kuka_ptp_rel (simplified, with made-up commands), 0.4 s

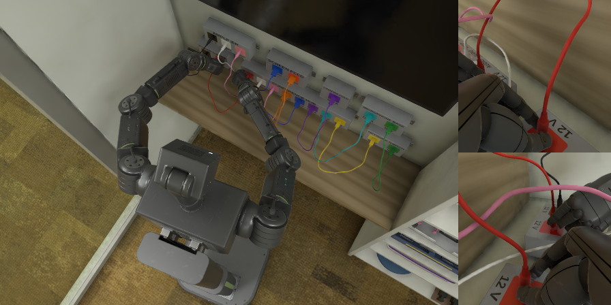R joints 51 -2 -63 55 21 -31 -36, 665 103 997, 74 -13 -66, 17 99 0, 1, tips 15 30 104, 15 48 106, 6 38 53, -8 36 47, -18 35 43. L joints 57 35 -63 59 83 -45 -113, 690 240 995, 75 15 -64, 16 90 40, 0, tips 14 -31 105, 13 -50 106, 6 -38 53, -8 -36 47, -19 -35 43. Torso joints 880. Base. Camera -117 -262 2504, 29 19 -94, 38 -92 -7

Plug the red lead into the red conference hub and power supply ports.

R: PTP_REL {A1 2.36, A2 0.06, A3 -2.95, A4 -3.29, A5 3.54, A6 2.50, A7 0.08}
R: GRIP(0.0)
R: SET_thumb({thumb_x 1.9, thumb_y 11.2, thumb_z -6.7})
R: SET_index({index_x 2.7, index_y -11.3, index_z -8.6})
R: SET_ring({ring_x -0.9, ring_y 0.3, ring_z 0.9})
L: PTP_REL {A1 1.23, A2 -2.92, A3 0.54, A4 -5.48, A5 1.44, A6 -0.56, A7 -3.48}
L: SET_thumb({thumb_x 1.2, thumb_y -9.7, thumb_z -7.0})
L: SET_index({index_x 2.0, index_y 9.6, index_z -7.1})
